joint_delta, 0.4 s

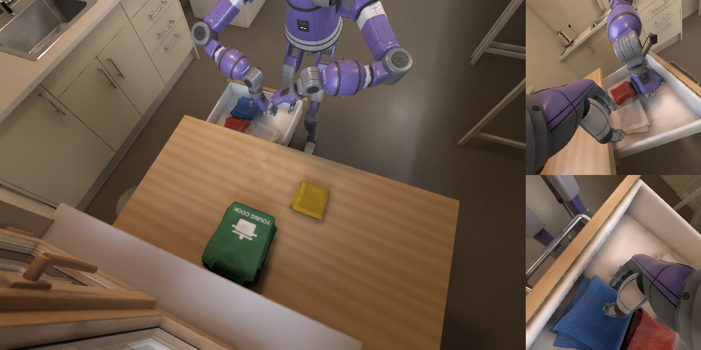R joints 73 43 -90 113 -130 73 166, 322 -138 736, 0 -55 -84, 1 84 -55, 36, tips 15 21 124, 21 72 125, 4 72 126, -13 73 121. L joints 89 47 -72 112 87 -61 -25, 438 56 933, 1 0 -100, -13 99 0, 40, tips 15 -19 124, 21 -75 125, 4 -74 125, -13 -75 121. Torso joints 442. Base. Camera 1107 332 1816, -37 -24 -90, -39 92 -8

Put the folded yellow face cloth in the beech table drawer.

R526512521540547488502501t500500500i500500500m500500500r500500500 L499500500499500501499499t500500500i501500500m500500500 B500500500
